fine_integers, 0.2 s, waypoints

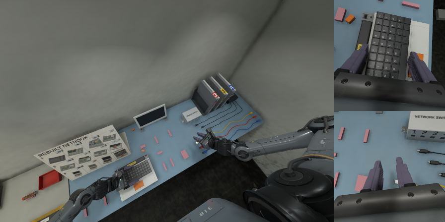R 301 -306 138, 64 20 -74, 31 -95 0, 30. L 289 177 65, 1 -68 -73, -100 -1 0, 84. Base. Camera 217 -29 902, 41 -21 -89, -45 -89 0
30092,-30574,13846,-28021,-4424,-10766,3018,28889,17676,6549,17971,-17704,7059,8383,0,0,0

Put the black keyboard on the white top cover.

30094,-30556,13844,-28019,-4423,-10767,3018,28890,17674,5751,17989,-17711,7035,7384,-4,15,1
